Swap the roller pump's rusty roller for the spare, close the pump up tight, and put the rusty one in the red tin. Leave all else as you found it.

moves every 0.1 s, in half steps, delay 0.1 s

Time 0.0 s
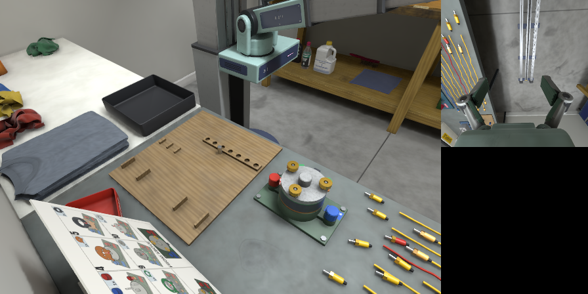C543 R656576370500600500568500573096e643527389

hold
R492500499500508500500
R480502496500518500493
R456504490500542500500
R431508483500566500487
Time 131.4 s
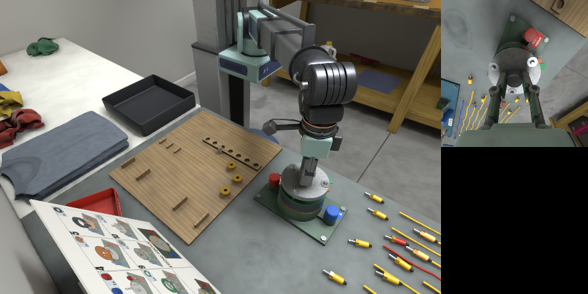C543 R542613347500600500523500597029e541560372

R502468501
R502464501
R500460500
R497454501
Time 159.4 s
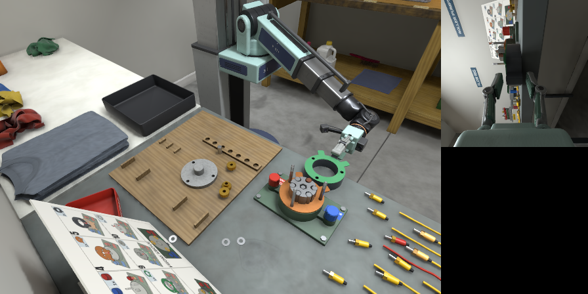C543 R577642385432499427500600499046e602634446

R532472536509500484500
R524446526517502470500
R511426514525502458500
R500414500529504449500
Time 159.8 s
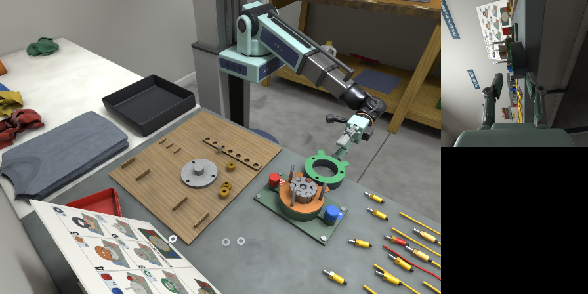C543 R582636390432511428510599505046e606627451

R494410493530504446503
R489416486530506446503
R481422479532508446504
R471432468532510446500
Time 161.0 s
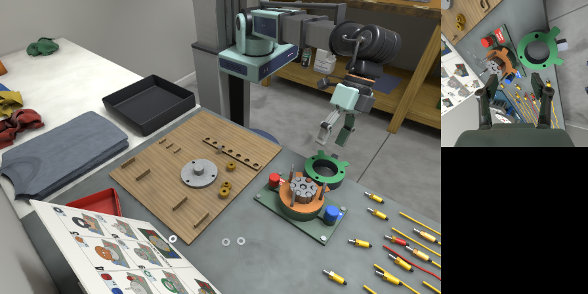C543 R560609367472591470585538537067e573563411

R410494402541520457500
R419508415536518461500
R434524430529514469500
R459540458519508482500
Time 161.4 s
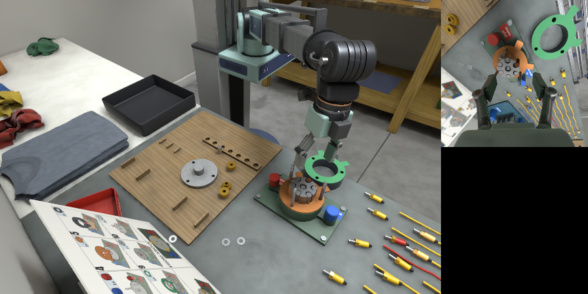C543 R545609351494600494595507532070e550557382

R480548480510504491503
R495548496
R500542500
R500528500
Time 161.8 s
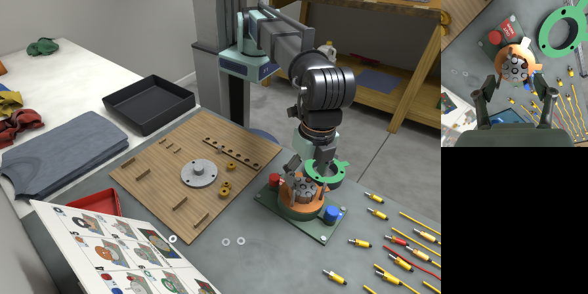C543 R541617347500600501596500529073e541563371

hold
R500504500
hold
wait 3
R502510501
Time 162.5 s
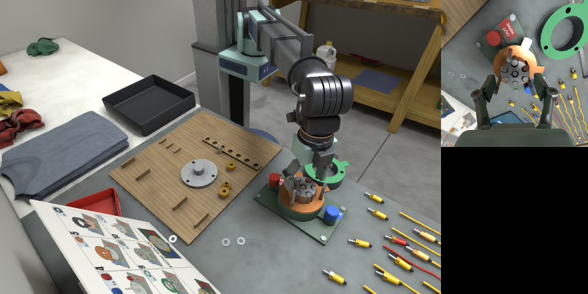C543 R541620347500600501596500529073e541566372

R503520499
R503530499
R503534499
R500534500
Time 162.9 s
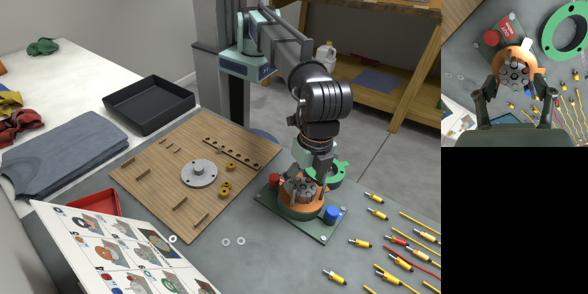C543 R542623347500600501596500529073e541568372

R500532500
R500522500
R500512500
hold
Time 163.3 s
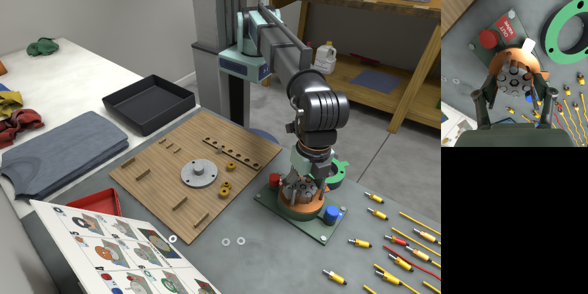C543 R542628347500600501596500529073e541573372

hold
R500500500500500500480
hold
hold
hold
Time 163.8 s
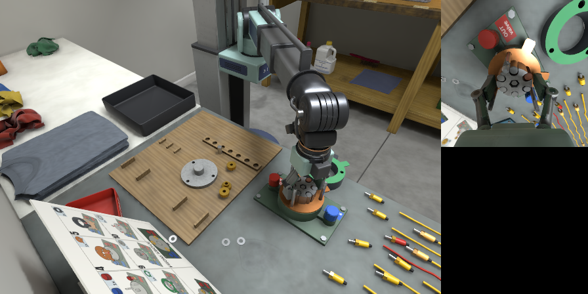C543 R542628347500600501596500529067e541574372

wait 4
R500494500
R500486500
R500478500
R499472502
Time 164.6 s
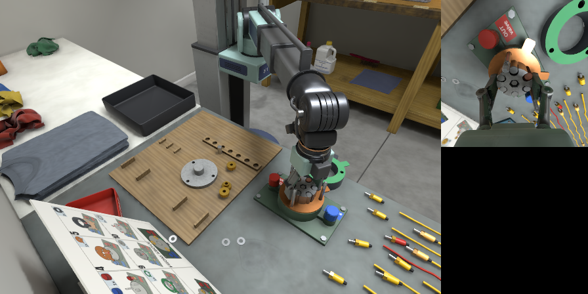C543 R542628347500600501596500529061e541573372

R499470502
R500468500
R500470500
R500470500
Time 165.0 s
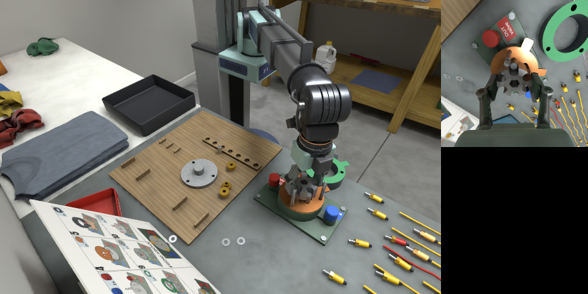C543 R542623347500600501596500529061e541569372

R500462500
R500452500
R500440500
R497434501
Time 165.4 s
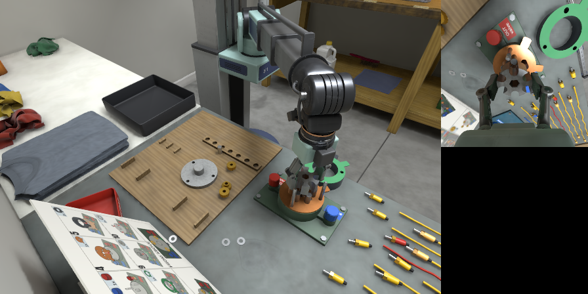C543 R542616347500600501596500529061e541562371

R486432503
R465436506
R424454510
R383472514
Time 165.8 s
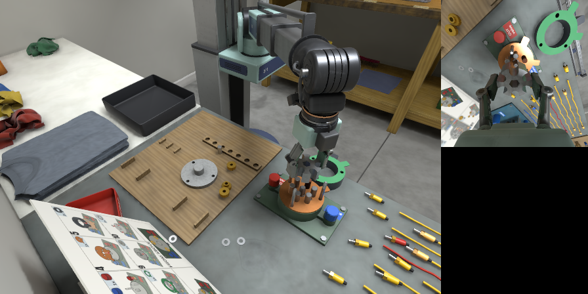C543 R540607347500600501596500529061e539555372

R355488518
R343496519
R343498519
R342498518
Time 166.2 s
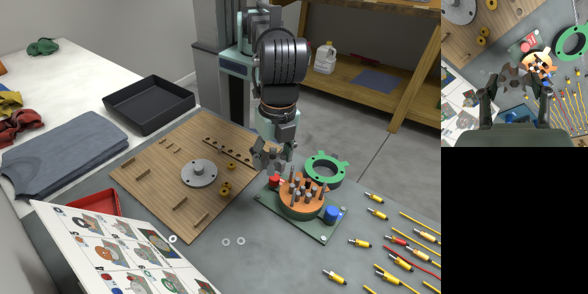C543 R519604350500600501596499529061e521552374

R342498518
R342498518
R341500520
R343504521
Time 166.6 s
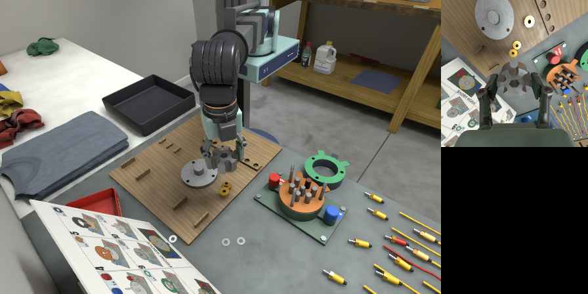C543 R489604353500600501596499529061e491552377

R347520521
R357544518
R380578515
R406608511
